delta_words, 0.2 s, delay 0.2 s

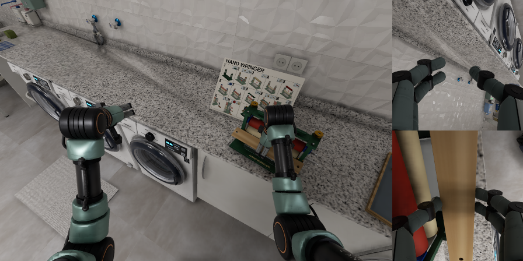R 284 609 438, 17 97 20, -62 26 -74, 42, tips 0 -30 144, 12 30 146, -12 30 146. L -263 434 457, -8 62 78, -94 22 -27, 34, tips 0 26 145, 12 -25 147, -12 -25 147. Base. Head 0 49. Camera 757, 0 75 66, 100 0 0

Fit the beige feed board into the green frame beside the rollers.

R right 18 down 7 away 21 tipaway 0 close 15t500520494i500484496m500483496 L tipaway 0 open 1t500500500i500500500m500500500 B500500500 E499500
